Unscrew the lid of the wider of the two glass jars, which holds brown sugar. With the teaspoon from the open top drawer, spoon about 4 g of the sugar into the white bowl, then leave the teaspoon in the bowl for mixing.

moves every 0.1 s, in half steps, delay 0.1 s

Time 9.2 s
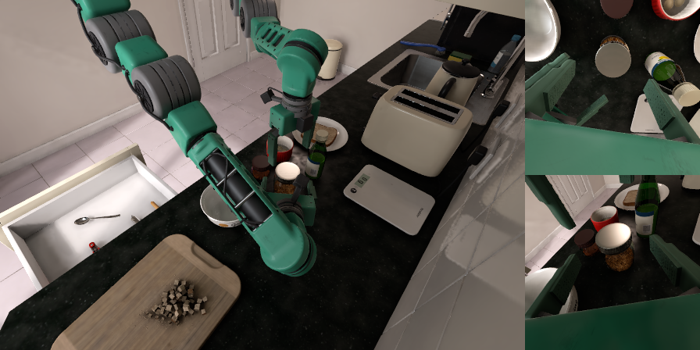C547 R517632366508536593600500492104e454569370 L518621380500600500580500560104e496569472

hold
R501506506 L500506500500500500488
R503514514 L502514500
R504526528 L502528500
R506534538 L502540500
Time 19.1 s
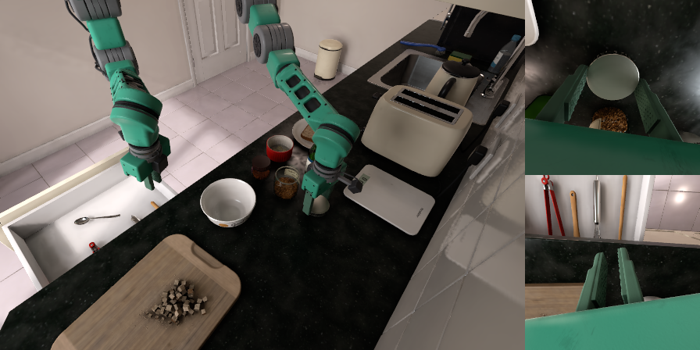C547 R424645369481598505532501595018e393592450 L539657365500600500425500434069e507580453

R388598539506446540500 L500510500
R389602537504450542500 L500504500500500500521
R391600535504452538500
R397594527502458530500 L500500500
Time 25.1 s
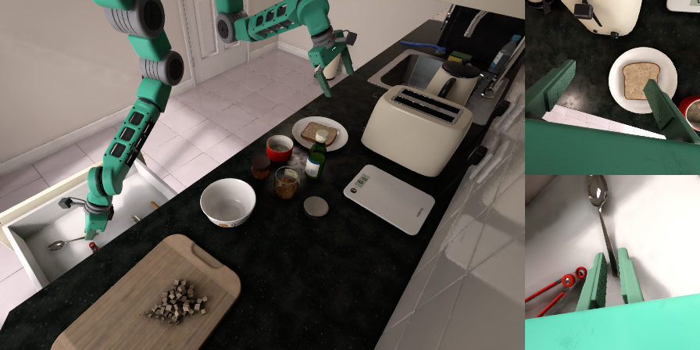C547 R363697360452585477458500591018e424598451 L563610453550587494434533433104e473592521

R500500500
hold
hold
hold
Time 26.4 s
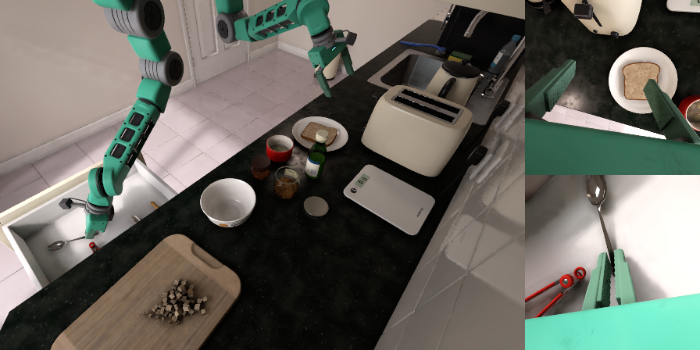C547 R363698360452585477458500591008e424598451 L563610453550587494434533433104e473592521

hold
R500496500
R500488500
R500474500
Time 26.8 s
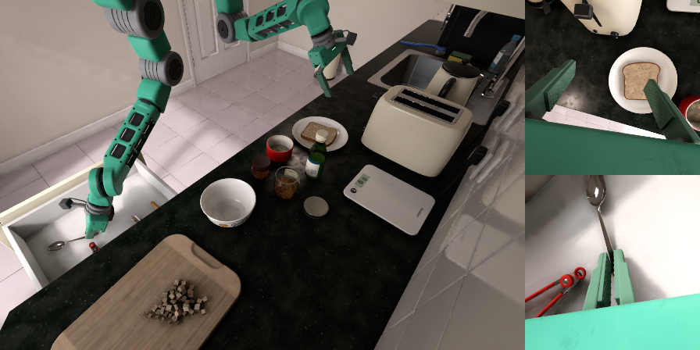C547 R363697360452585477457500591002e424598452 L563610453550587494434533433104e473592521

R500466500
R500456498
R500454500
R500460500
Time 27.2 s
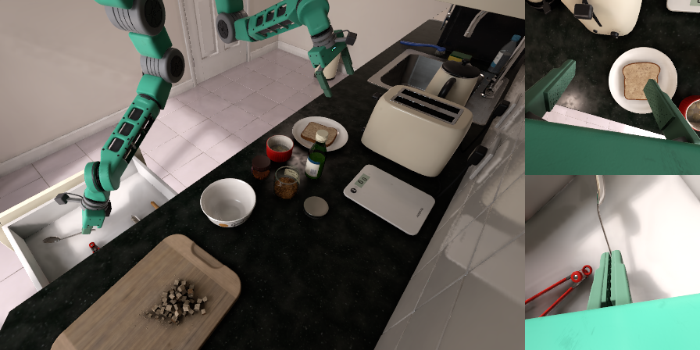C547 R363690360452585478458500591002e425596454 L563610453550587494434533433104e473592521

R500468500
R500482498
hold
hold
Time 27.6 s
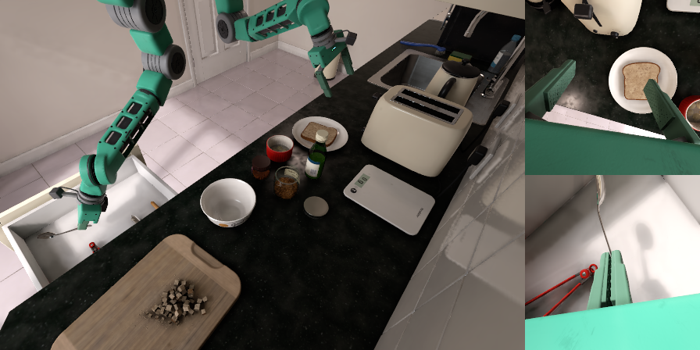C547 R363685360452585478458500591002e425595455 L563610453550587494434533433104e473592521

R500504502495502497500
R500508502490502492500
R501514504480502484500
R499518504473500479500
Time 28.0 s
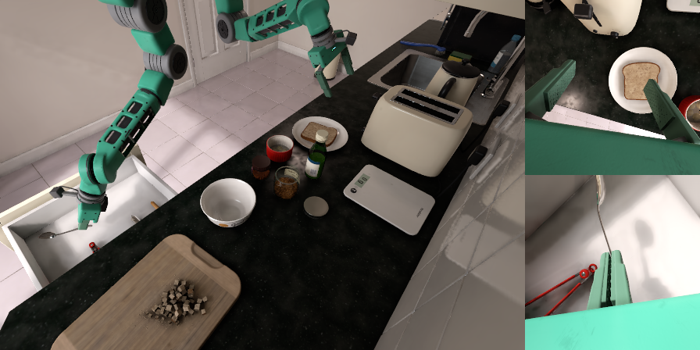C547 R363687360456586473459507591002e429594455 L563610453550587494434533433104e473592521

R499520504468502474500
R499520504466502474500
R497518505466504474500
R497518505469502478500
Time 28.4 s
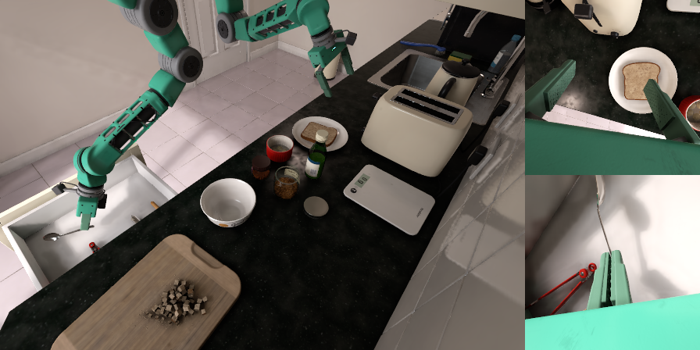C547 R363691361470585456464533587002e442593448 L563610453550587494434533433104e473592521

R498516502476502482500
R500518500483500489500
R500514498
R500512500497500496512
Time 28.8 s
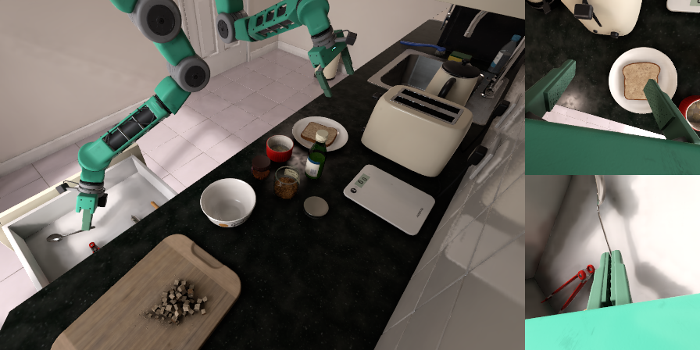C547 R363694362477581446468546583002e447595439 L563610453550587494434533433104e473592521

R500506500
R500502500500500500500
hold
hold
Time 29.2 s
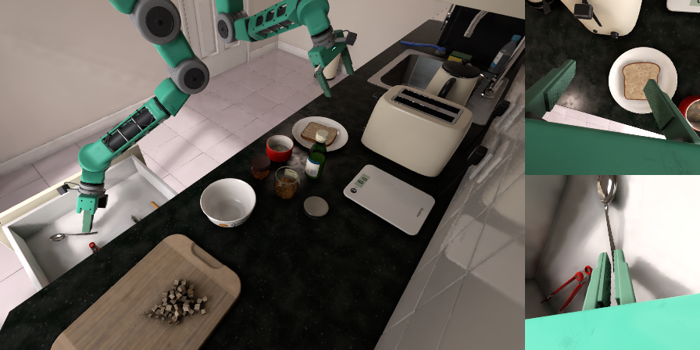C547 R363695362477581446468546583017e446595439 L563610453550587494434533433104e473592521

hold
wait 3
R500498500
R500496500
R500494500505500503500
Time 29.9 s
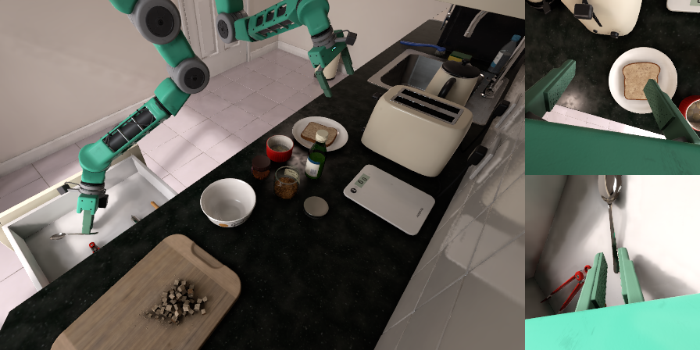C547 R363694362477581446468546583018e446595439 L563610453550587494434533433104e473592521

R498492502509500506500
R498494502517498513500
R499498504524498520500
R498502502531496524500
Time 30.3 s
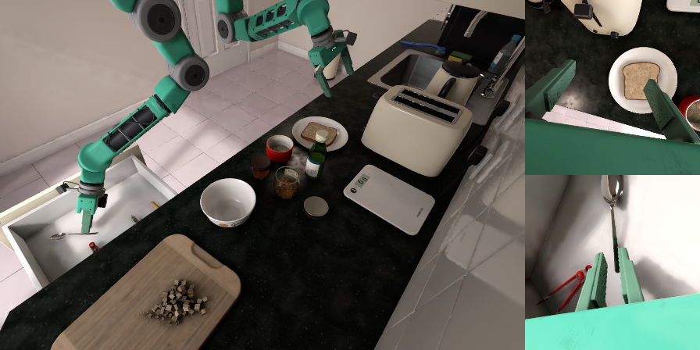C547 R363693362473583452465538586018e444594445 L563610453550587494434533433104e473592521

R496502503532498526500
R496502503532498526500
R496502503532498526500
R495500503525498521500
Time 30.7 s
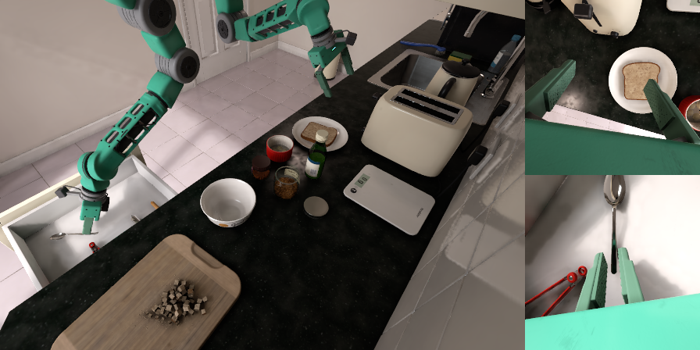C547 R363694363460586469459514590018e432595453 L563610453550587494434533433104e473592521

R494498501518500517500
R498500502510500508500
hold
hold
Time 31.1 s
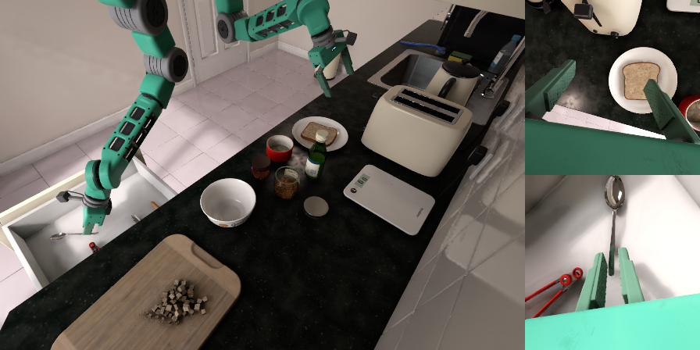C547 R362694363452585478458500591018e427596453 L563610453550587494434533433104e473592521

R500500500
hold
R500500500502508498500
R500502500502520491500
R502504500503530487500
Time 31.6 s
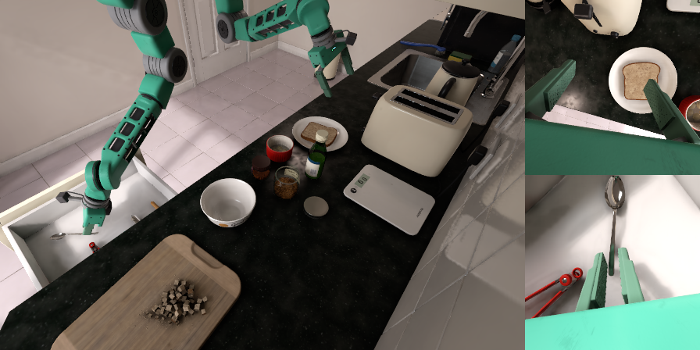C547 R362694363452585479460500592018e426596452 L563610453550587494434533433104e473592521

R502504500505532485500
R502506502505530485500
R502506502503528487500
R502508500502520489500
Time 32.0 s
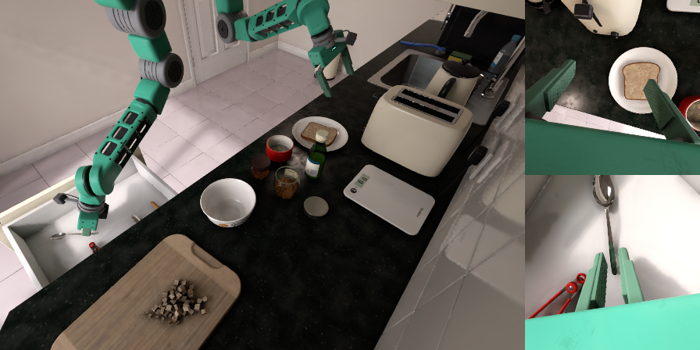C547 R362695363457590491479500598018e424599447 L563610453550587494434533433104e473592521

R502510500
R500512500
R500512502
R500510500
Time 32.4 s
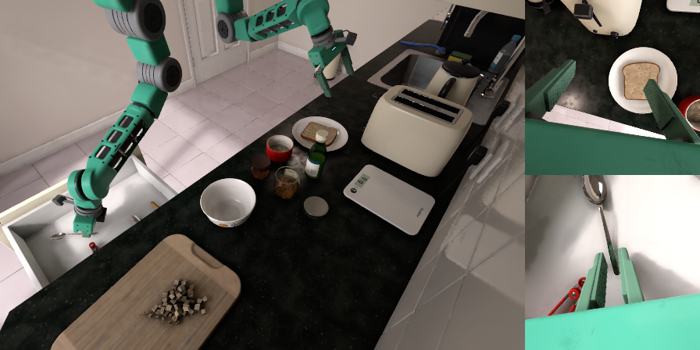C547 R362697363460591494486500599018e423600445 L563610453550587494434533433104e473592521

R500510500
R500508500
R500508500
R500500500
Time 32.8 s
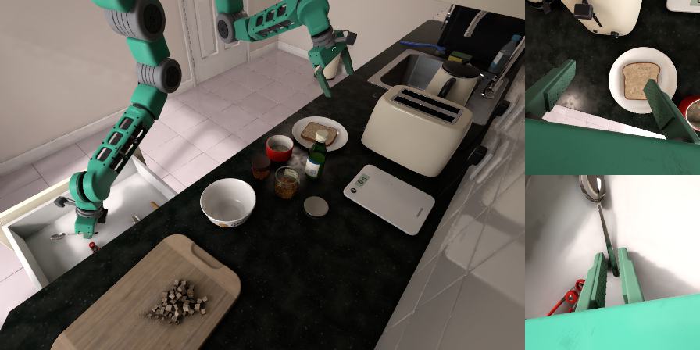C547 R362698363460591494485500599018e423600445 L563610453550587494434533433104e473592521

hold
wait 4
R500502500500502500482
hold
R500504500
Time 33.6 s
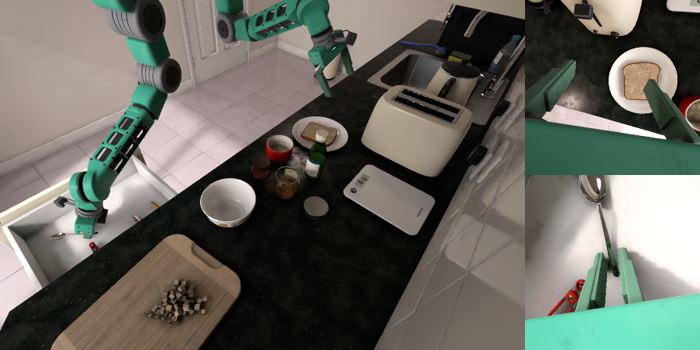C547 R362698363460591494486500599018e423600445 L563610453550587494434533433104e473592521

hold
hold
R500502500
hold
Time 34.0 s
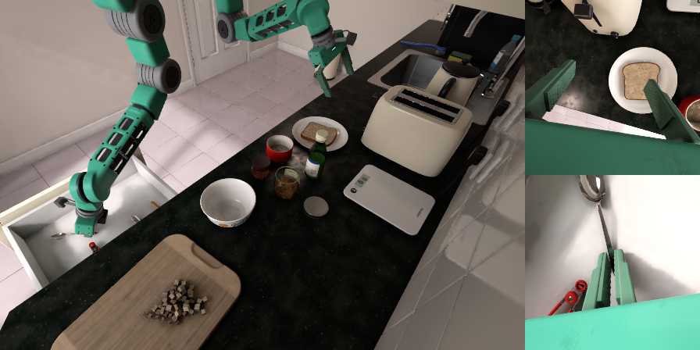C547 R362698363460591494486500599008e423600445 L563610453550587494434533433104e473592521

hold
R500496500
R500490500
R500476500
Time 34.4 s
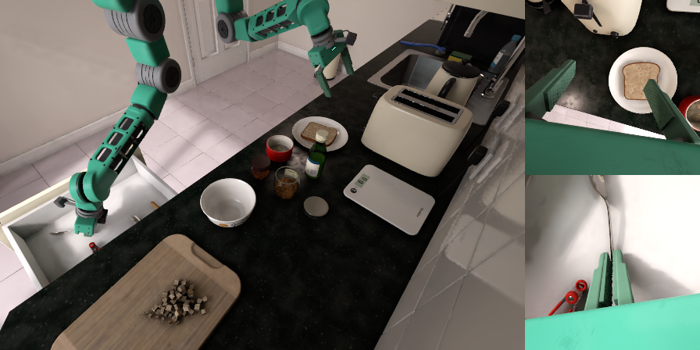C547 R362698363460591494486500599002e423600445 L563610453550587494434533433104e473592521

R500464500
R500456500
R500454500
R500460500
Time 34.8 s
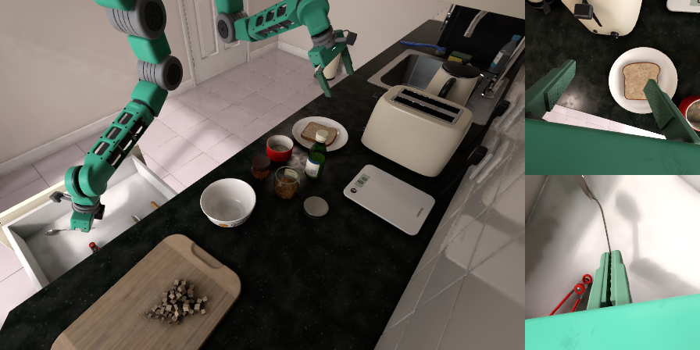C547 R362690363460591494486500599002e424598447 L563610453550587494434533433104e473592521

R500468500
R500482500
hold
hold
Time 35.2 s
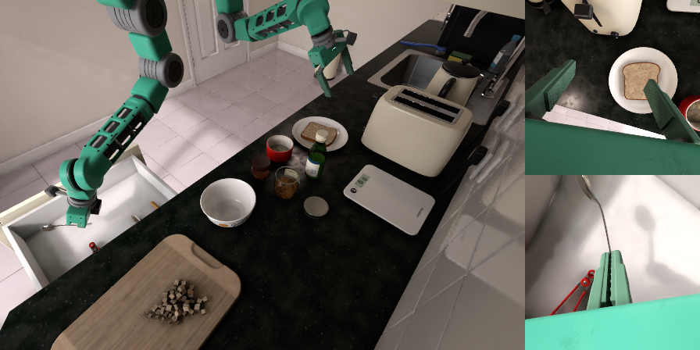C547 R362686363460591494486500599002e424598448 L563610453550587494434533433104e473592521

hold
R513494502504500497500
R529484502507502493500
R556468505512506487500
R579456506517510482500
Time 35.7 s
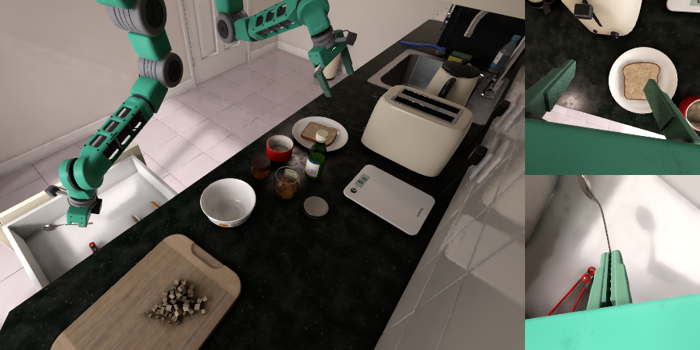C547 R366684363462593497487498599002e423597449 L563610453550587494434533433104e473592521

R600444508521512475500
R612436508523514473500
R620430508525514470500
R624428505521512473500
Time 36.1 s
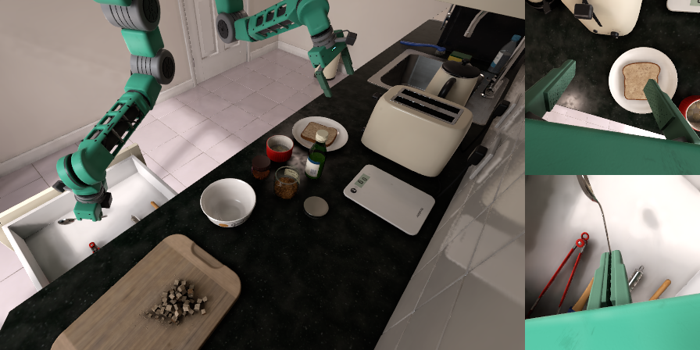C547 R384674365476597511494487599002e415596449 L563610453550587494434533433104e473592521

R627426501514508477500
R630426498506506480500
R636424495499502484500
R639424492493502485500
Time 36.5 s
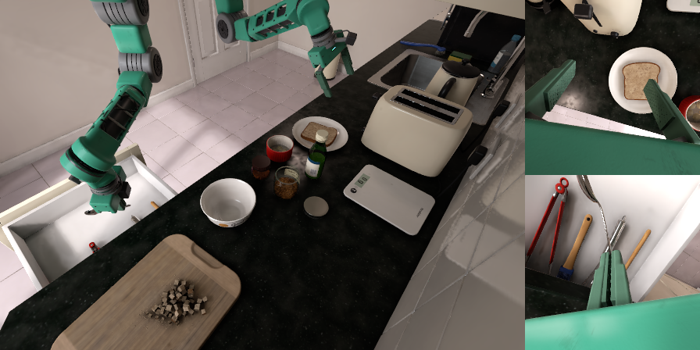C547 R408660365490598519496481598002e407594447 L563610453550587494434533433104e473592521

R639424490491500487500
R641422490489500488500
R640420488489500488500
R640422488489500488500
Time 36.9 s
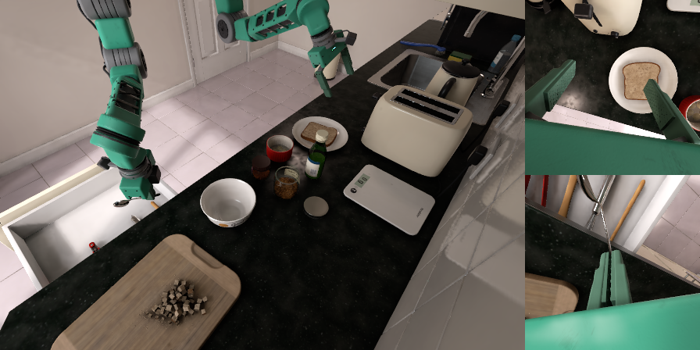C547 R433645363497599512495487599002e399591441 L563610453550587494434533433104e473592521

R641422490491502486500
R641424492495502485500
R640428498507504482500
R640432504520506480500
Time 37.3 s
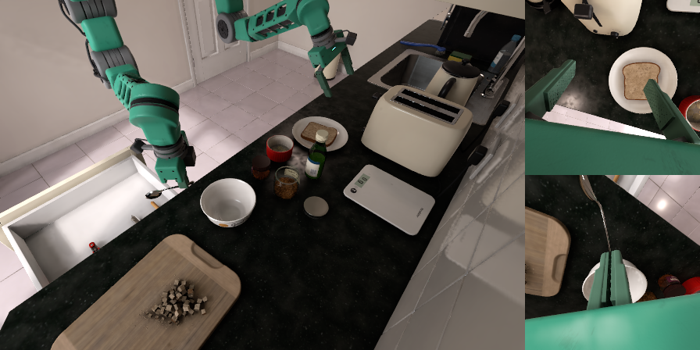C547 R459631361505600507495493600002e401589428 L563610453550587494434533433104e473592521

R637438511536508474500
R636440517545512470500e564470424
R635440519552512467500
R635440519554514466500
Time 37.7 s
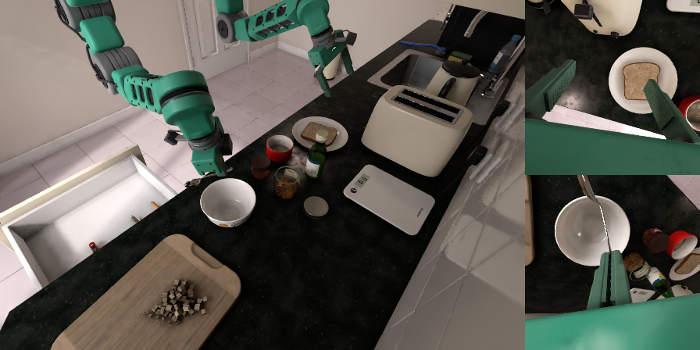C547 R484620364521594528498471596002e413584413 L563610453550587494434533433104e473591521

R632448518556514464500
R629462514552516463500
R627482511549516459500
R624498507544518456500
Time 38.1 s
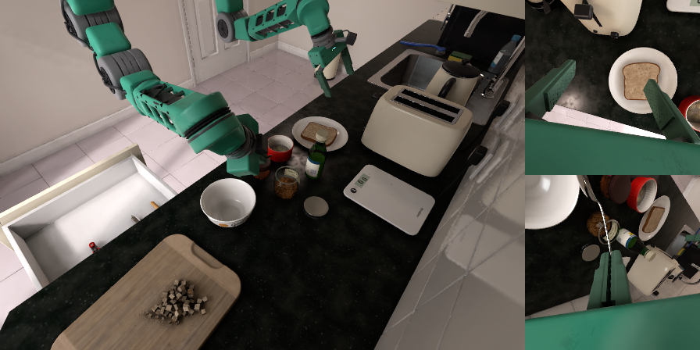C547 R508612367543572554495442581002e422582403 L563610453550587494434533433104e473591522

R613510503540520457500
R600516500535520460500
R577514499525516470500
R555512497516512478500
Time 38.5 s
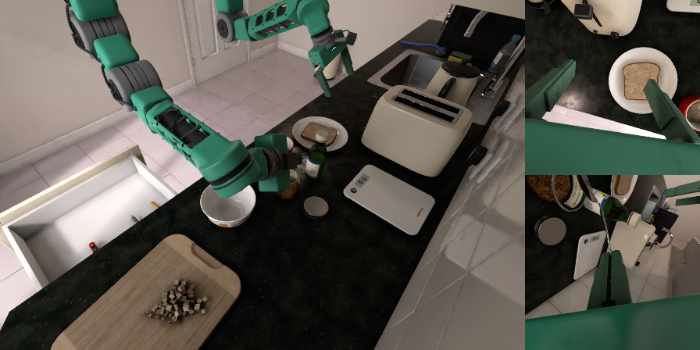C547 R529613368564544563486426565002e426586399 L563610453550587494434533433104e473591521

R528504496508508488500
R510504498505504495500
hold
hold
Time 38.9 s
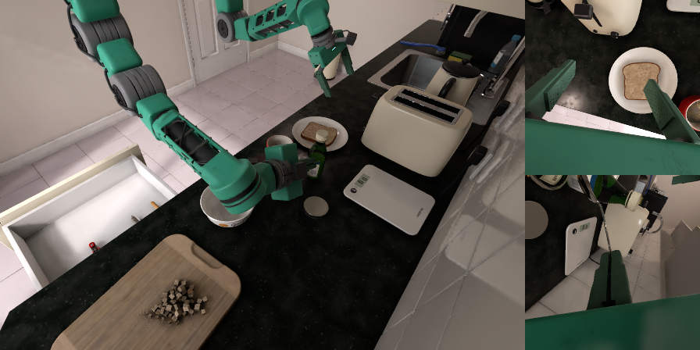C547 R534614368569535563483423562002e426587398 L563610453550587494434533433104e473591521

hold
R498500502496498499500
R495502507491496498500
R491504514484494493500
R488506521477492488500
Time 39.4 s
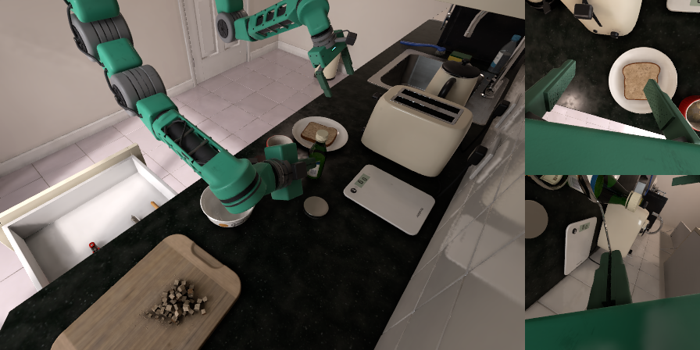C547 R533614369569537563481426564002e426588399 L563610453550587494434533433104e473591521

R485508528470492482500
R486510531465492479500
R486516531465492479500
R487520527470494482500
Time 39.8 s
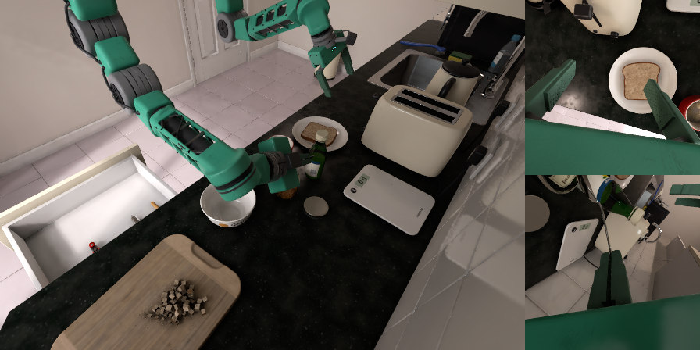C547 R531616374570541558470442576002e420590406 L563610453550587494434533433104e473591521

R489528518477496486500
R492536512486496491500
R495542505491498496500
R498544500493498497500
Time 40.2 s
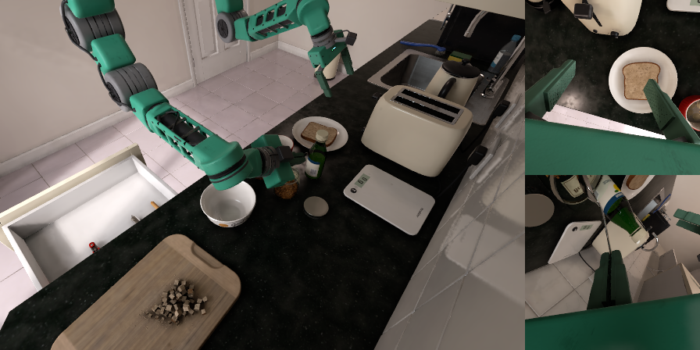C547 R529622377572543555463456582002e417592410 L563610453550587494434533433104e473591521

R498544500
R498542500
R498536498505502503500
R497528496511504506500
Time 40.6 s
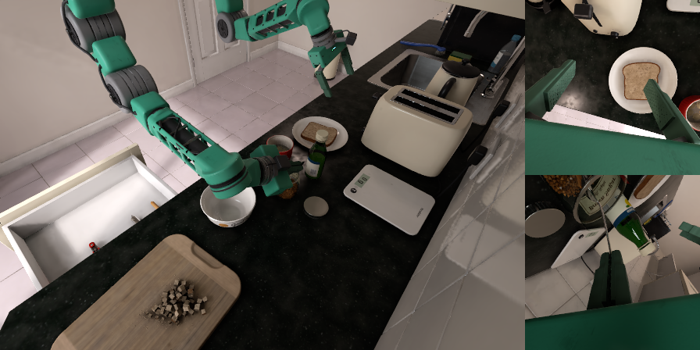C547 R528630377572543554463458583002e417594410 L563610453550587494434533433104e473591521

R499522496518504511500
R500516498523504514500
R500512498523506514500
R498508498525506513500
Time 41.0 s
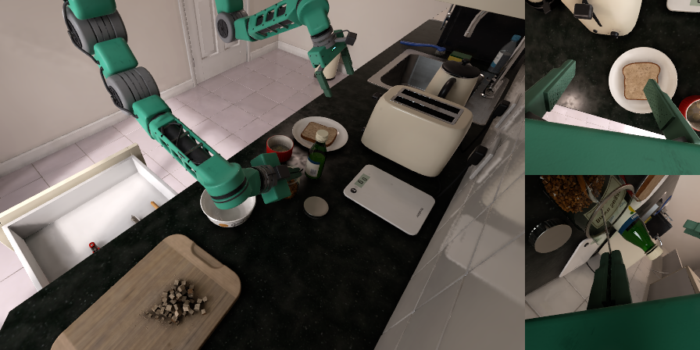C547 R528634377571541558468446578002e419593407 L563610453550587494434533433104e473591521

R499504494527506511500
R502498489531504510500
R503492483535504509500
R504490481538504508500
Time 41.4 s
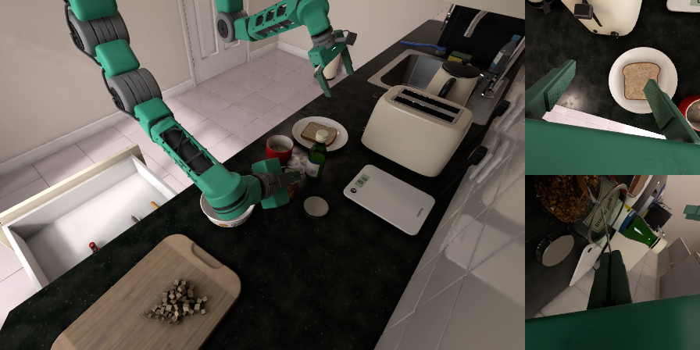C547 R528634375570536562475431568002e422593404 L563610453550587494434533433104e473591521

R506490478540504508500
R507490476540504508500
R510492478541504510500
R510498478541504512500
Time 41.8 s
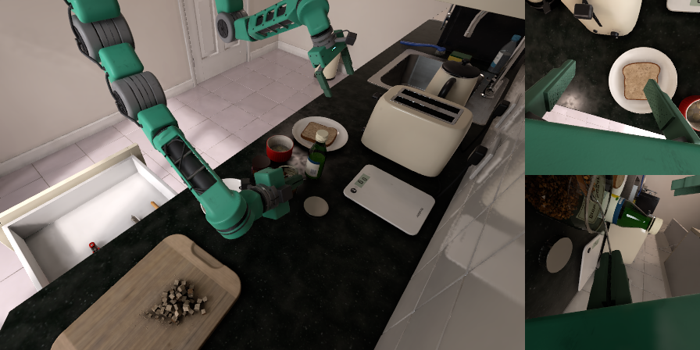C547 R529632371570522568481415548002e427591397 L563610453550587494434533433104e473591521

R510502480542504514500
R508506480540502516500
R507508482539502519500
R505508487539500519500
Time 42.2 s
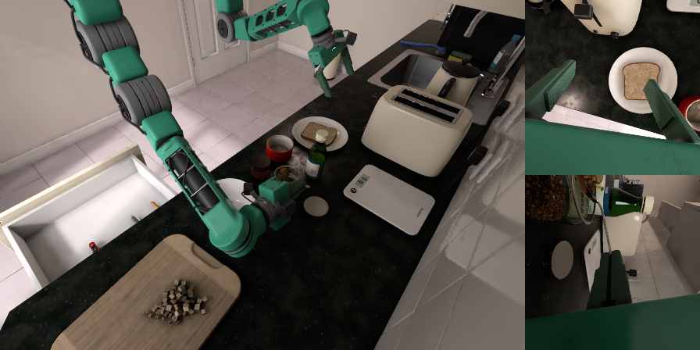C547 R531633367570510571490403524002e432589389 L563610453550587494434533433104e473591521

R506504489539502519500
R504498491536502517500
R502488491534502516500
R498478492531500514500
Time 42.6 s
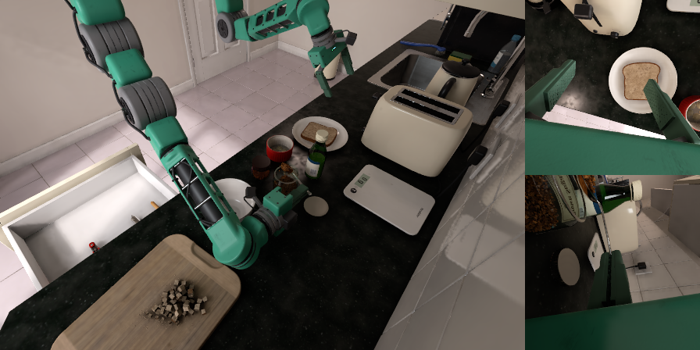C547 R532633365570501572502400500002e436587385 L563610453550587494434533433104e473591521

R494462491525502511500
R485450487516504507500
R470446482509508502500
R458448474504510501500
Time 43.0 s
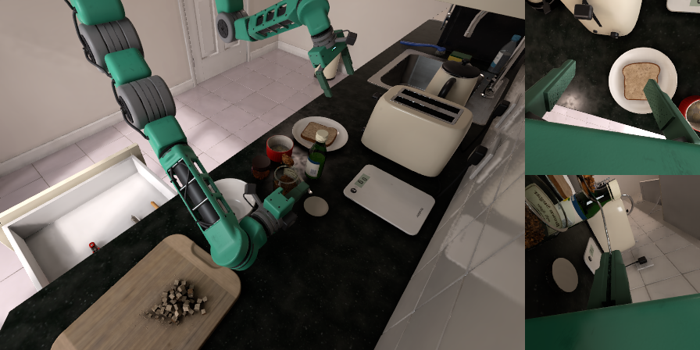C547 R530626363571496570508401485002e432587387 L563610453550587494434533433104e473591521

R447458468502514500500
R439468461500516500500
R432480459500518498500
R432484459500518498500
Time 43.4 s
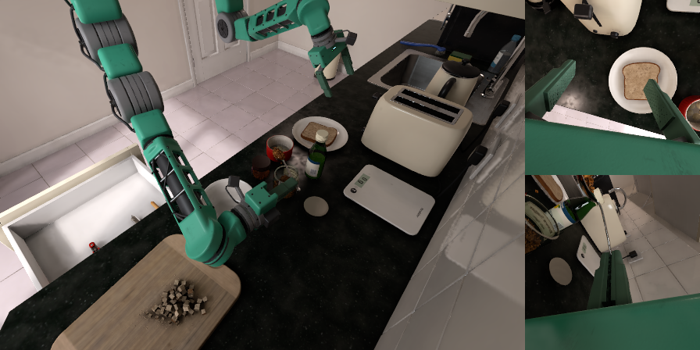C547 R520619357578495563507402484002e424588393 L563610453549587494434533433104e473591521

R430494459500518500500
R428502460500518500500
R428508458500518500500
R428512458500518500500
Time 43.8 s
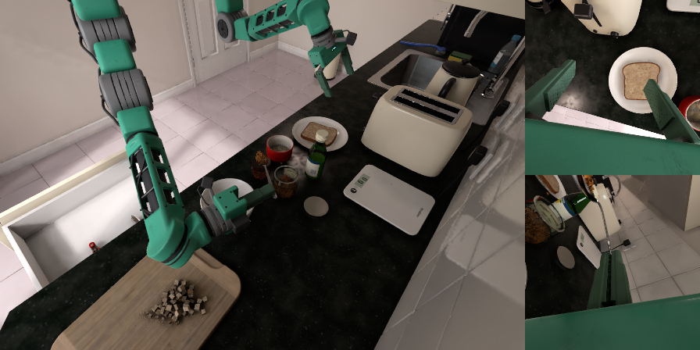C547 R507618349585495553505401484002e418589398 L563610453549587494434533433104e473591521

R428516460500518500500
R431522461500518500500
R434526465500518500500
R440528467502516500500
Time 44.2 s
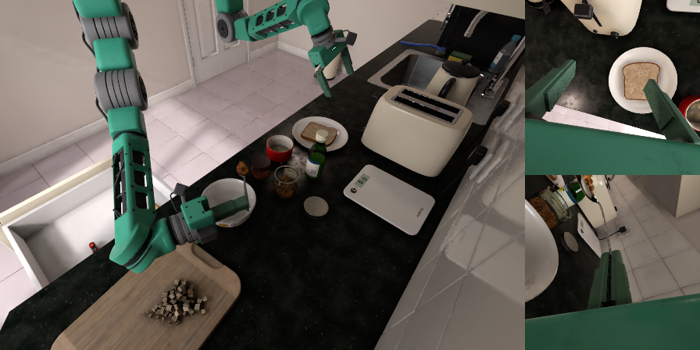C547 R493621342590496543503401483002e414590400 L563610453550587494434533433104e473591521

R452522475500512500500
R468516482500508500500
R484508491
hold
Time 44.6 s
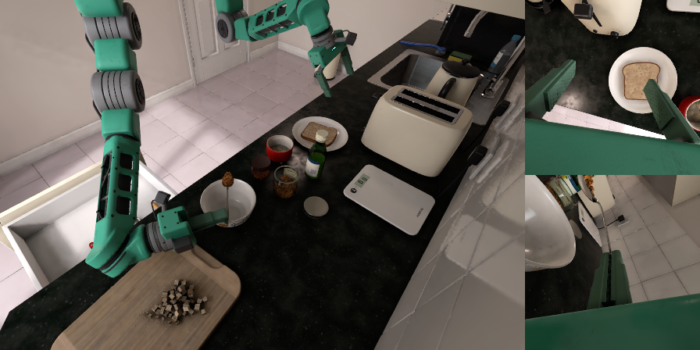C547 R485625337593495536502402483002e413590400 L563610453550587494434533433104e473591521

hold
hold
hold
hold
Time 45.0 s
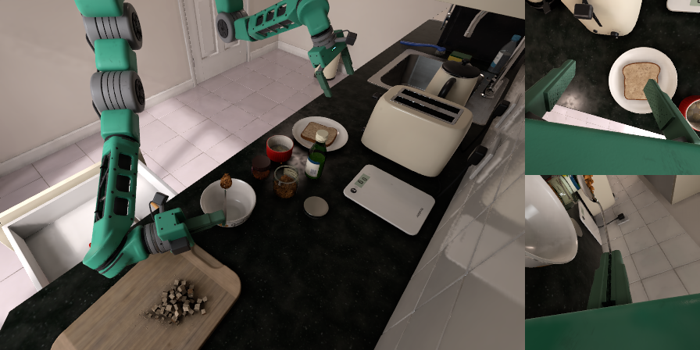C547 R485625337593495536502402483002e413590400 L563610453550587494434533433104e473591521

R500502498496500499500
R499506496489502498500
R499514496481502498500
R499520496475502497500
